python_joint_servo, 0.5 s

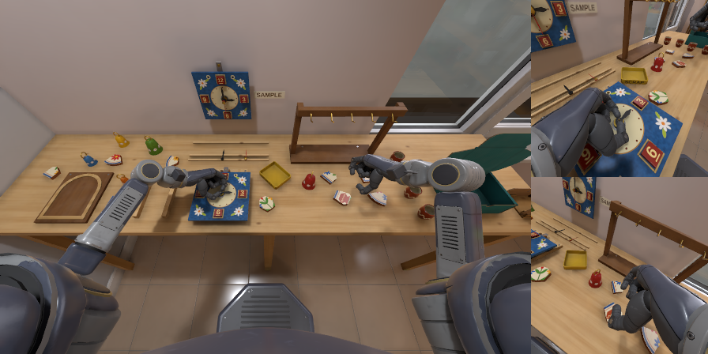R joints 86 36 -67 111 62 -82 0, 435 -270 991, 0 34 -94, 98 16 6, 19, tips 17 23 107, 17 71 108, 6 44 74, -10 40 66, -22 39 59. L joints 71 44 -87 87 88 -63 -13, 448 149 897, -30 -52 -80, -87 49 1, 3, tips 19 -33 106, 18 -58 107, 6 -45 63, -10 -43 56, -22 -42 51. Torso joints 637. Base. Head 0 55. Camera 103 -1 1488, 57 0 -82, 0 -100 0
right.servo_j([1.497, 0.622, -1.170, 1.939, 1.074, -1.430, 0.000])
right.gripper.move(0.019)
right.move_thumb(0.017, 0.023, 0.107)
right.move_index(0.017, 0.071, 0.108)
right.move_middle(0.006, 0.044, 0.074)
right.move_ring(-0.010, 0.040, 0.066)
right.move_little(-0.022, 0.039, 0.059)
left.servo_j([1.231, 0.772, -1.515, 1.510, 1.534, -1.095, -0.224])
left.gripper.move(0.003)
left.move_thumb(0.019, -0.033, 0.106)
left.move_index(0.018, -0.058, 0.107)
left.move_middle(0.006, -0.045, 0.063)
left.move_ring(-0.010, -0.043, 0.056)
left.move_little(-0.022, -0.042, 0.051)
torso.move(0.637)
base.move(0.000, 0.000, 0.000)
head.move(-0.002, 0.959)

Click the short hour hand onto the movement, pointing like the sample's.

right.servo_j([1.501, 0.620, -1.171, 1.942, 1.075, -1.431, -0.001])
right.gripper.move(0.020)
right.move_little(-0.021, 0.039, 0.059)
left.servo_j([1.235, 0.783, -1.520, 1.528, 1.533, -1.097, -0.205])
left.gripper.move(0.001)
left.move_thumb(0.017, -0.038, 0.104)
left.move_index(0.019, -0.052, 0.105)
left.move_little(-0.021, -0.042, 0.052)
